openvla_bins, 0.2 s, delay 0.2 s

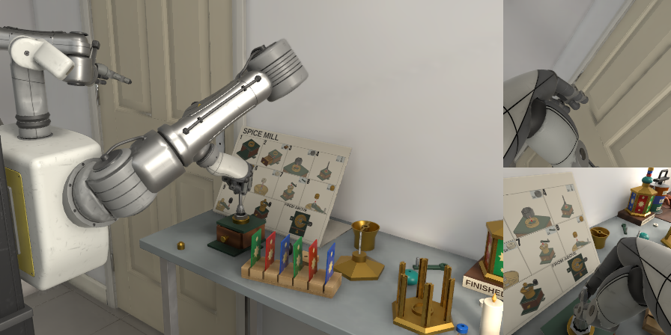R -29 61 1525, 11 67 73, 98 6 -20, 0, tips 17 39 134, 18 59 136, 7 48 68, -11 47 60. L -426 -287 1784, 64 9 76, 73 23 -64, 104, tips 9 10 133, 25 -112 135, 7 -113 135, -11 -113 131. Base. Camera 690, 0 -95 -31

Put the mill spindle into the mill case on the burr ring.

127 130 129 126 139 131 0 128 128 128 128 128 128 128 128 128 128 128 128 128 128 128 128 128 128 255 128 128 128 128 128 128 128 128 128 128 128 128 128 128 128
